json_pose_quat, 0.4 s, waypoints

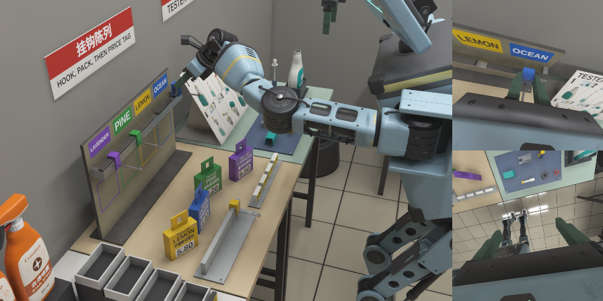R 357 -244 445, 0 0 -100, 0 -100 0, 110. L 762 60 316, 70 0 -71, 0 -100 -1, 23. Base. Camera 127 1355 997, 29 -78 -55, -94 -34 -2
{"right": {"position": [0.357, -0.244, 0.445], "rotation": [0.001, 1.000, 0.000, 0.000], "gripper": 0.110}, "left": {"position": [0.762, 0.060, 0.316], "rotation": [0.003, -0.926, 0.003, -0.379], "gripper": 0.023}, "base": [0.000, 0.000, 0.000]}

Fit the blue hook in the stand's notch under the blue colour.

{"right": {"position": [0.357, -0.243, 0.445]}, "left": {"position": [0.780, 0.061, 0.311], "rotation": [0.002, -0.924, 0.003, -0.382], "gripper": 0.000}}
